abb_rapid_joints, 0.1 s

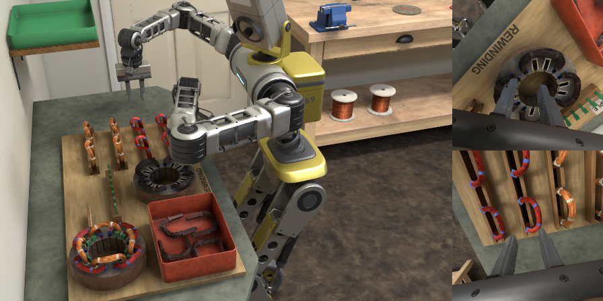R joints 108 64 -102 111 -81 91 -44, 405 -284 173, 0 0 -100, 100 2 0, 32. L joints 91 23 -89 128 85 -99 50, 307 59 135, 15 11 -98, 81 56 19, 32. Torso joints 399. Base. Camera 509 1409 1028, -20 -81 -54, -97 25 -1
T_ROB_R: MoveAbsJ [108.1,63.6,-102.3,111.4,-81.3,90.9,-44.2], vmax, fine, tool0;
T_ROB_R: g_MoveTo 32.3;
T_ROB_L: MoveAbsJ [90.9,22.7,-89.0,128.0,84.7,-99.1,49.5], vmax, fine, tool0;
T_ROB_L: g_MoveTo 32.1;
Set_torso [398.6];
Set_base [0.0,0.0,0.0];

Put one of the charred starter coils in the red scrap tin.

T_ROB_R: MoveAbsJ [107.9,63.6,-102.4,111.5,-81.4,90.7,-44.2], vmax, fine, tool0;
T_ROB_L: MoveAbsJ [90.5,12.3,-89.8,119.6,85.8,-98.6,59.7], vmax, fine, tool0;
Set_base [-0.2,0.0,0.0];
